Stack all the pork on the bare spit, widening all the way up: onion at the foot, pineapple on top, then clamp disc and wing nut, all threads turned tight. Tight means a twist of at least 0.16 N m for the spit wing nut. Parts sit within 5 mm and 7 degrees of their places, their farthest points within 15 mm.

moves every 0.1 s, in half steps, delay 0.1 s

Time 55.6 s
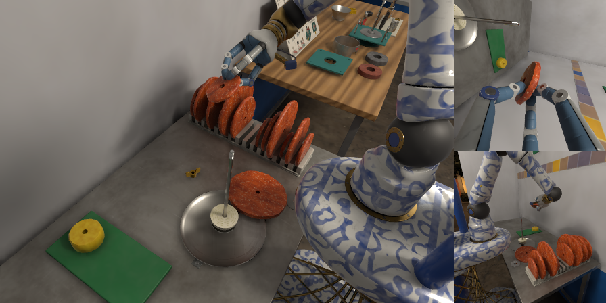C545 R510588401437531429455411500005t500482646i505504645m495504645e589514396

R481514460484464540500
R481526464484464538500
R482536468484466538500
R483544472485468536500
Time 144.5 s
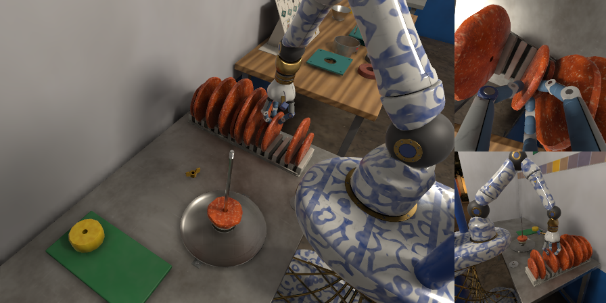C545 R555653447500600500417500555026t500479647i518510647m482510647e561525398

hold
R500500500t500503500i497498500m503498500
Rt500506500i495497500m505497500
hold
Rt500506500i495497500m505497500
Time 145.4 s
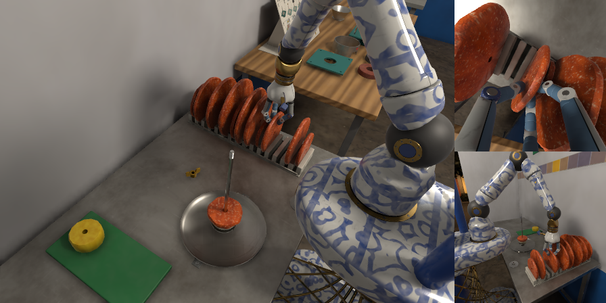C545 R554654448500600500417500555015t500482647i513508647m489507647e561526399

Rt500526487i473484481m525484480
Rt500527484i474482479m525482478
Ri479483483m521483482
Ri480483483m520483482
hold
Ri481483483m520482482
hold
hold
Ri481482483m519482483
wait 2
R500494500t500526484i482481484m518481483
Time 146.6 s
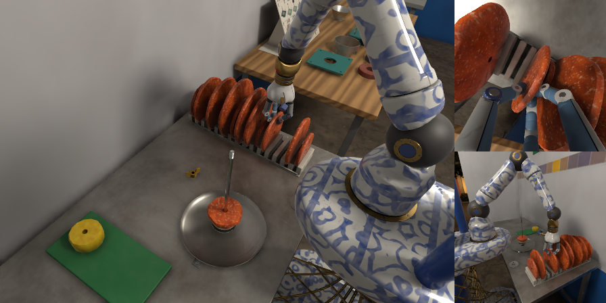C545 R555654448500600500417500555005t500485647i506506644m494506644e561526399

R500486500
R500476500
R500466500
R500452500t500527483i483481484m517481484
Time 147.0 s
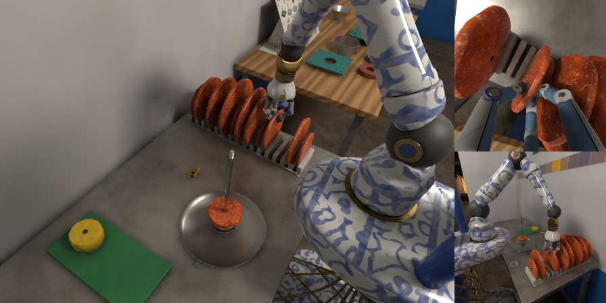C545 R554650448500600500417500555005t500485647i506506644m494506644e562525398

R502440500
R500424500
R500410500
R505402497
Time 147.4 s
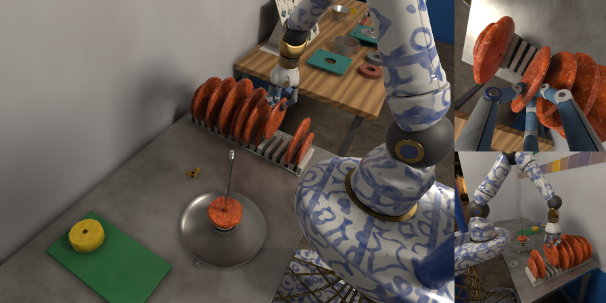C545 R554637448499600501417499555005t500485647i506506644m494506644e565519391

R511408494
R516438491t500528482i485481484m516481484
R518480489
R521526488498500498500
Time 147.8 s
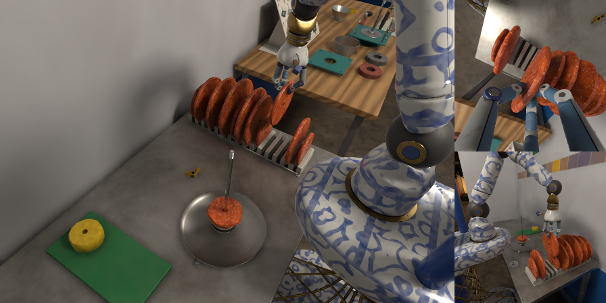C545 R557622446499600501417499555005t500485647i506506644m494506644e572512382

R523556488i485481485m515480485
R516566491e477520524
R509558494
R505540495t499528482i486480486
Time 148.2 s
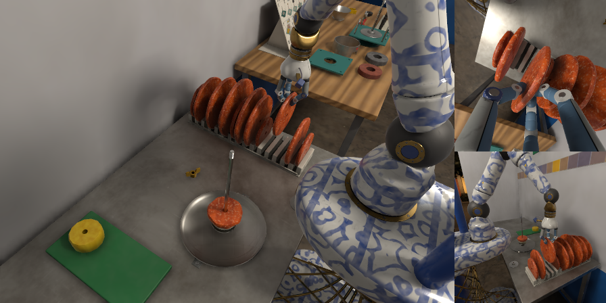C545 R561633444500600500417500555005t500485647i506506644m494506644e571513385

R504520499
Rt499528481i487480486m514480486
R500500500
hold
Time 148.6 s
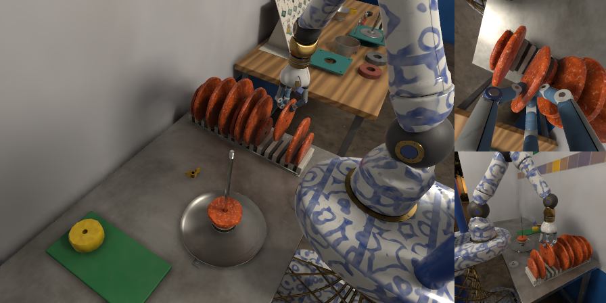C545 R561637444500600500417500555005t500485647i506506644m494506644e569516388

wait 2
R500504498502500502500t499529481i488480487m513480487
R501512496
R503520494503500505500
R503526494505500507500
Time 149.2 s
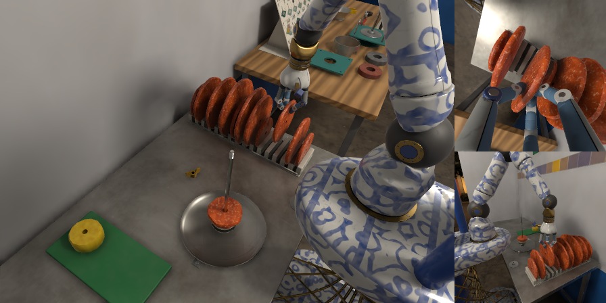C545 R561638443499600501417499555005t500485647i506506644m494506645e569516388

R503526494
R503522496502500502500t499529481i489480488m512480487
R500514498
R500508500500500502500
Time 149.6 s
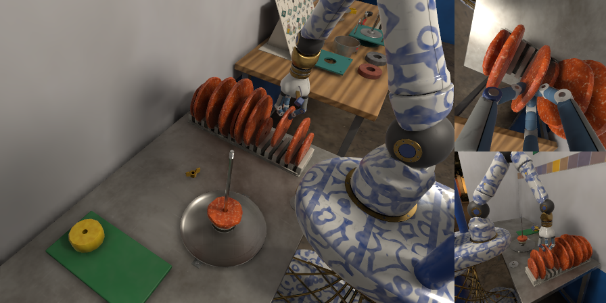C545 R562644442496600503417495555005t500485647i506506644m494506645e569517391

hold
Rt499530480i490479488m511480487
hold
hold
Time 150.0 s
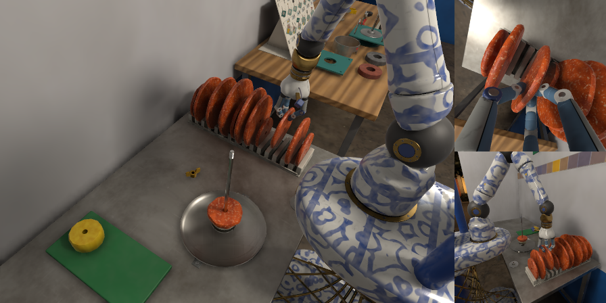C545 R562645442495600503417495555005t500485647i506506644m494506645e570517392

R505502497498500498500
R507502495499500496500
R512502492497500495500t499530480i491479488m511480488
R514500491495500493500
R514498491t500526485i477485480m522485480
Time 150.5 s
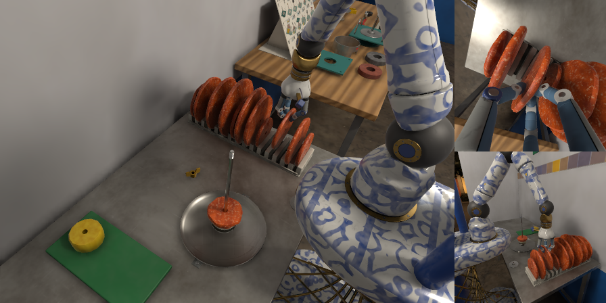C545 R563645441497600502417497555005t500485647i506506644m494506645e569517392

R509496494
R505498497
R500502500498500498500i478484481
R493504503
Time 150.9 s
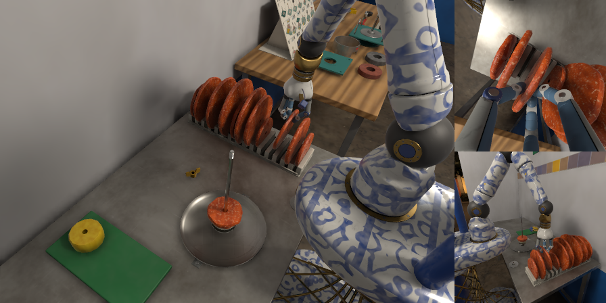C545 R565645440499600501417499555005t500485647i505506644m495506644e569517391

R489506506
R486508509
R484510511
R486506509
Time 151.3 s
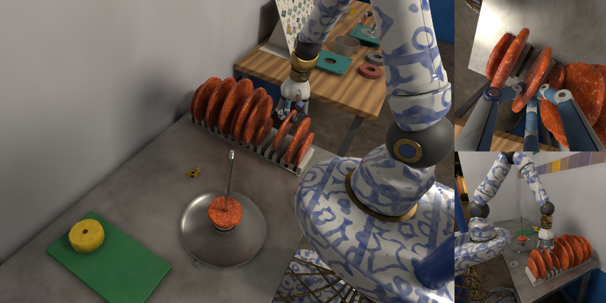C545 R563647441500600500417500555005t500485647i505506644m495506644e567519393

R488504508
hold
hold
hold
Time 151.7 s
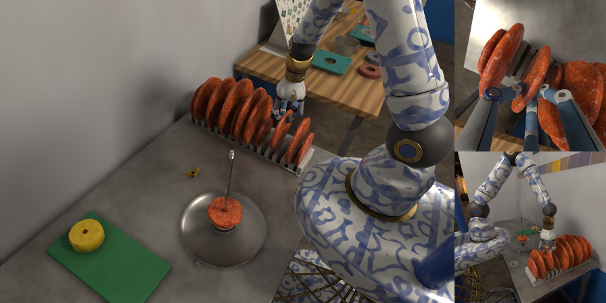C545 R561648443500600500417500555005t500485647i505506644m495507644e565521394

R500504500t500529481i475482476m525482476
R500510500t500532478i471480471m529480471
R500518500t500533477i471479469m529480469
R500524500t500526485i476483479m524483479
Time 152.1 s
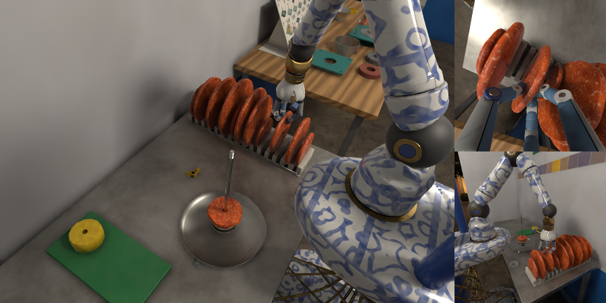C545 R561650443500600500417500555004t500486646i505507644m495507644e565521395

R500520500t500509496i491494494m509494494
R500510500t500499500i501500500m499500500
Rt500499500
Rt500499500i501500500m499500500
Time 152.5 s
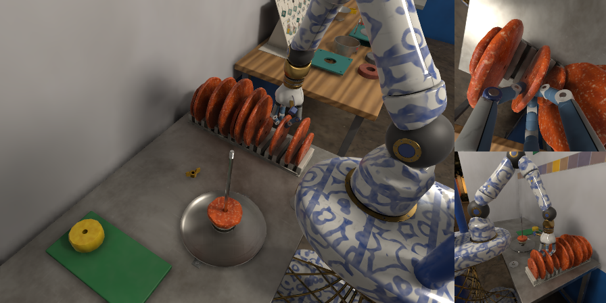C545 R561653443500600500417500555008t500483647i506508645m494508645e564523397

R500498500t500499499i502500499m499500499
Rt500496499i506502500m494503500
Rt500494499i509503501m491503501
Ri510503502m490503502
Rt500499500m493501502
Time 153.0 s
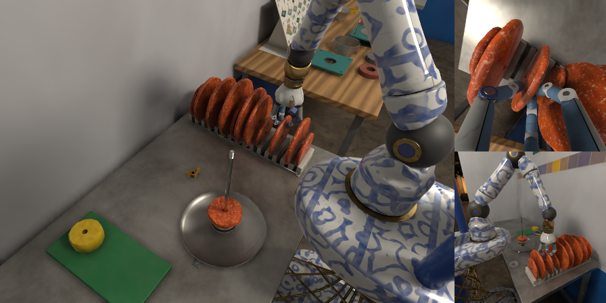C545 R561653443500600500417500555018t500479647i511509644m489510645e564523397

hold
Ri502500501
Rm499500500
Rm499500500
R500494500
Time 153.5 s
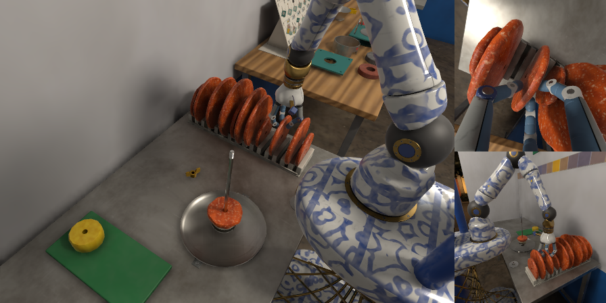C545 R561653443500600500417500555027t500478647i519511646m482511647e564523397

R500486500
R500472500
R500458500
R497440504
